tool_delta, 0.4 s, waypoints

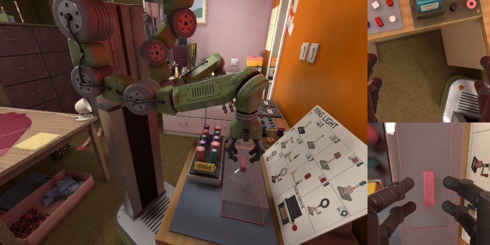R 194 361 465, 12 99 12, 96 -8 -26, 36, tips 18 -26 147, 18 26 147, -18 26 147, -18 -26 147. L 263 345 895, 39 91 -17, -46 4 -88, 126, tips 18 74 147, 18 -74 147, -18 -74 147, -18 74 147. Base. Camera 495, -1 45 89, 100 3 0

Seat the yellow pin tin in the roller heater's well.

R500503500499501500494t500502500i500497500m500497500r500502500 L499500499500500500500 B500500500
